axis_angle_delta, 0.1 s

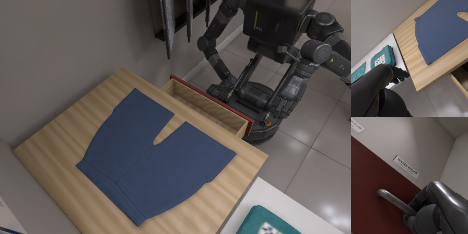R 473 -69 57, 94 -1 -34, 34 1 94, 0, tips 14 41 123, 17 49 124, 4 49 122, -12 54 120, -27 50 109. L 537 277 363, 0 0 -100, -100 0 0, 96, tips 15 12 123, 21 -106 124, 4 -106 125, -13 -107 122, -28 -104 102. Base. Camera 1208 374 1110, -41 -41 -81, -64 76 -6

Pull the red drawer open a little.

right position: 3.7 0.0 0.3; rotation: 0.23 0.94 -0.25 0.2; thumb: 0.5 2.5 -1.2; index: 0.2 -1.2 -0.5; middle: 0.0 -0.2 -0.1; ring: -0.1 0.0 0.0; little: 0.0 0.0 0.0
left position: 0.0 0.0 0.0; rotation: -0.51 -0.85 -0.14 0.1
base: 0.0 0.0 0.0
